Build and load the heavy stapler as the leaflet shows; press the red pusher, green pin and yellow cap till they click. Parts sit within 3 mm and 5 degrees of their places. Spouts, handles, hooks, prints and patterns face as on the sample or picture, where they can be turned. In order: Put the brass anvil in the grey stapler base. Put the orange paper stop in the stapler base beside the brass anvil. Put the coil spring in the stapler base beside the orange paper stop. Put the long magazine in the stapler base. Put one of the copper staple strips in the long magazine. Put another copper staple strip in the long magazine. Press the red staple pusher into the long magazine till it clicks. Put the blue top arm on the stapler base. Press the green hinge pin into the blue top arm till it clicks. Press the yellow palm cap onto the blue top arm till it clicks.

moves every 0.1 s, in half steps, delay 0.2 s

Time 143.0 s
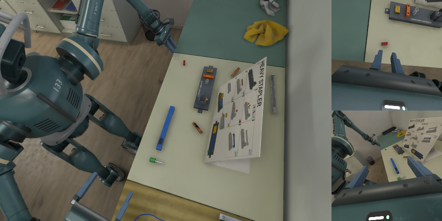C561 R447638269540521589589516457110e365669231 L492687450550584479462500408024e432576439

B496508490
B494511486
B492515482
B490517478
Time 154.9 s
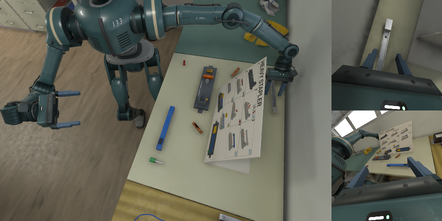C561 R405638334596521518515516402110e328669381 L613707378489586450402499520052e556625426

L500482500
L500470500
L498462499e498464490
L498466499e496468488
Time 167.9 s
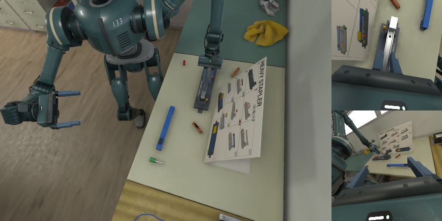C561 R405638334596521518515516402110e328669381 L531693394485586451404500529018e533572432

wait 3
L502498501
hold
L502500501
hold
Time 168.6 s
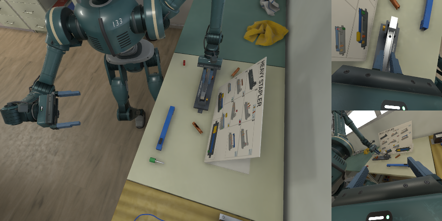C561 R405638334596521518515516402110e328669381 L531693394485586451404500529018e534572433

hold
hold
L499502502
L499506502499498502500
L499508502
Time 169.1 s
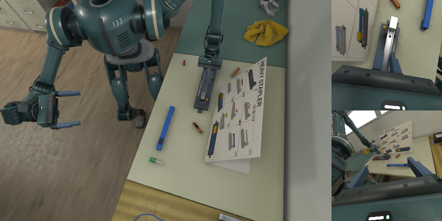C561 R405638334596521518515516402110e328669381 L531693394485586451404501529018e534572433

L500508500
L500510500
L500510500
L500510500
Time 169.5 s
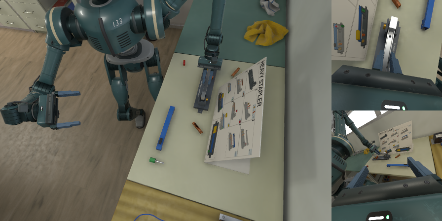C561 R405638334596521518515516402110e328669381 L531695394485585450404500528018e536574434

L498508499
L498508499
L500508500
L500510500
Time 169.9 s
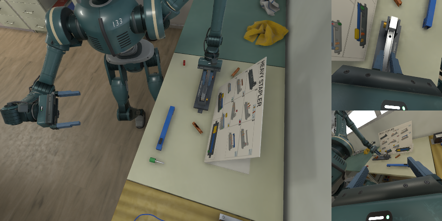C561 R405638334596521518515516402110e328669381 L531697394485585450404500529018e538576435

L500510500
L500510500
L500508500503500499500
L502506501
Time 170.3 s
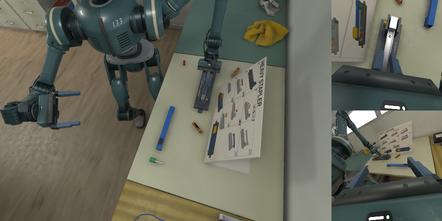C561 R405638334596521518515516402110e328669381 L531699394485585450404500529018e540579435

hold
hold
L500500500
hold
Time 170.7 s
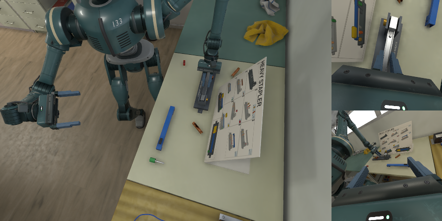C561 R405638334596521518515516402110e328669381 L531700394485586451404500529018e541580435

hold
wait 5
L500500500500500500510
L500500500500500500508
hold
